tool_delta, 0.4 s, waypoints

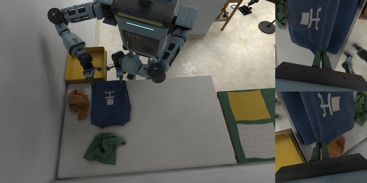R -339 964 434, 4 89 -46, 6 -46 -89, 6. L -121 966 451, 2 89 -46, -6 46 89, 7. Base. Camera 1114, 1 94 35, 100 -1 0

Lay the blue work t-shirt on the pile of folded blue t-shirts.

R499481512503500500498 L500520511497500500498 B500500500
